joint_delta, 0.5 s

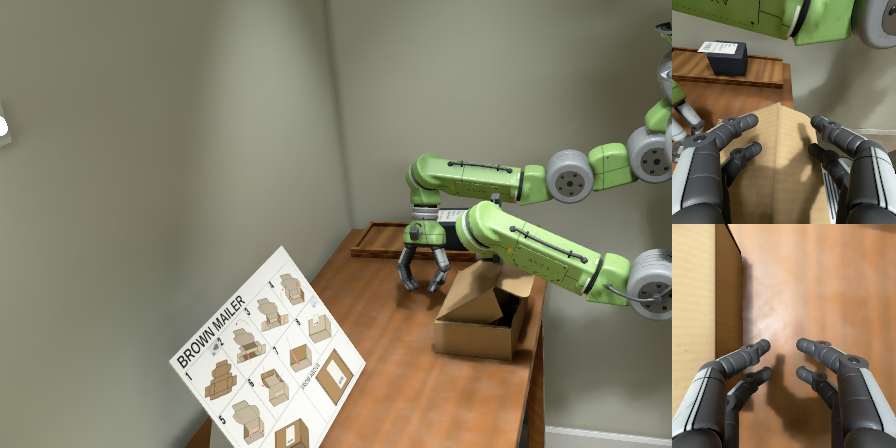R joints -6 21 42 36 60 -118 48, 617 -56 838, 1 35 -93, 100 -1 1, 28, tips 18 -22 147, 18 22 146, -18 22 146, -18 -22 147. L joints -4 -28 66 75 104 -128 72, 417 -35 949, -6 -83 -56, -100 1 9, 58, tips 19 37 146, 18 -37 146, -18 -34 147, -18 37 147. Torso joints 677. Base. Camera 189 1411 1638, 36 -85 -38, -93 -34 -12

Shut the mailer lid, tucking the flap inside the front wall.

R493511447493474566456501t500500500i500500501m500500501r500500500 L498524525457524465556501t500500500i500500500m500498500r500500500 B500500500
